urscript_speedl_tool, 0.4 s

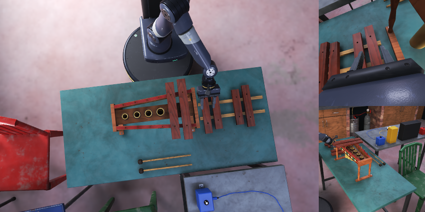R 263 1227 134, 9 67 -74, -99 0 -12, 50. Base. Camera 1306, 0 99 11, 100 0 0

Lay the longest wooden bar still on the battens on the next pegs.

speedl(in_tool([-0.013, 0.000, 0.013, 0.00, 0.00, 0.00]), a=5)
rq_move(138)
set_base([0.000, 0.000, 0.000])
